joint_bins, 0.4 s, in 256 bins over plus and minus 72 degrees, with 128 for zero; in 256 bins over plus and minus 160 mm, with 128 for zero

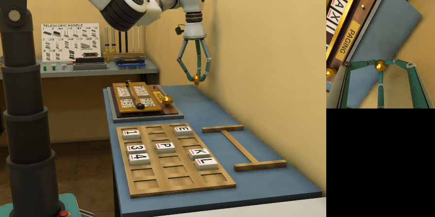R joints 40 16 -53 84 36 -96 55, 604 -82 81, 7 -1 -100, 99 -13 7, 30, tips 0 -22 198, 17 10 199, -19 12 199. Torso joints 526. Base. Camera 25 -1263 360, 34 90 -29, 94 -35 0

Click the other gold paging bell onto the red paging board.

129 127 115 142 134 125 101 21 128 128 128 128 128 128 128 128 128 128 128 128 128
